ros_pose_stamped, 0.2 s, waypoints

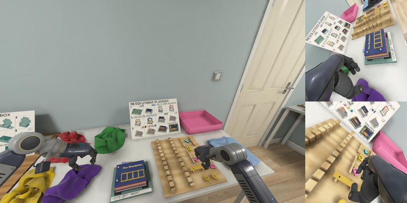R 442 -362 66, 0 0 -100, 100 -1 0, 15, tips 17 25 106, 17 68 108, 7 43 74, -10 40 66, -21 39 59. L 491 218 154, 0 0 -100, -50 87 0, 34, tips 15 -22 124, 24 -71 126, 6 -71 125, -10 -40 66, -21 -39 60. Base. Head -12 24. Camera 123 -19 615, 89 -19 -41, -21 -98 0
right_pose: {position: {x: 0.4422, y: -0.3617, z: 0.0658}, orientation: {x: -0.710, y: -0.704, z: 0.001, w: 0.001}}
right_gripper: {position: 0.0155}
right_thumb: {thumb_x: 0.0169, thumb_y: 0.0254, thumb_z: 0.1062}
right_index: {index_x: 0.0172, index_y: 0.0682, index_z: 0.1075}
right_middle: {middle_x: 0.0065, middle_y: 0.0435, middle_z: 0.0742}
right_ring: {ring_x: -0.0097, ring_y: 0.0403, ring_z: 0.0656}
right_little: {little_x: -0.0208, little_y: 0.0392, little_z: 0.0591}
left_pose: {position: {x: 0.4909, y: 0.2182, z: 0.1544}, orientation: {x: -0.260, y: 0.966, z: 0.000, w: 0.002}}
left_gripper: {position: 0.0341}
left_thumb: {thumb_x: 0.0146, thumb_y: -0.0222, thumb_z: 0.1242}
left_index: {index_x: 0.0240, index_y: -0.0713, index_z: 0.1255}
left_middle: {middle_x: 0.0061, middle_y: -0.0713, middle_z: 0.1254}
left_ring: {ring_x: -0.0096, ring_y: -0.0401, ring_z: 0.0662}
left_little: {little_x: -0.0211, little_y: -0.0389, little_z: 0.0599}
base: {forward: 0.0000, left: 0.0000, turn_left: 0.000}
head: {pan: -0.210, tilt: 0.420}

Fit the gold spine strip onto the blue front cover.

right_pose: {position: {x: 0.4430, y: -0.3615, z: 0.0344}, orientation: {x: -0.710, y: -0.704, z: 0.001, w: 0.001}}
right_gripper: {position: 0.0159}
right_thumb: {thumb_x: 0.0165, thumb_y: 0.0237, thumb_z: 0.1060}
right_index: {index_x: 0.0166, index_y: 0.0680, index_z: 0.1078}
right_middle: {middle_x: 0.0066, middle_y: 0.0435, middle_z: 0.0741}
right_ring: {ring_x: -0.0097, ring_y: 0.0403, ring_z: 0.0655}
right_little: {little_x: -0.0205, little_y: 0.0392, little_z: 0.0591}
left_pose: {position: {x: 0.4910, y: 0.2191, z: 0.1541}, orientation: {x: -0.262, y: 0.965, z: 0.001, w: 0.000}}
left_gripper: {position: 0.0339}
left_thumb: {thumb_x: 0.0147, thumb_y: -0.0223, thumb_z: 0.1242}
left_index: {index_x: 0.0239, index_y: -0.0709, index_z: 0.1255}
left_middle: {middle_x: 0.0061, middle_y: -0.0714, middle_z: 0.1253}
left_ring: {ring_x: -0.0096, ring_y: -0.0401, ring_z: 0.0663}
left_little: {little_x: -0.0208, little_y: -0.0389, little_z: 0.0599}
base: {forward: -0.0003, left: 0.0000, turn_left: 0.000}
head: {pan: -0.210, tilt: 0.418}
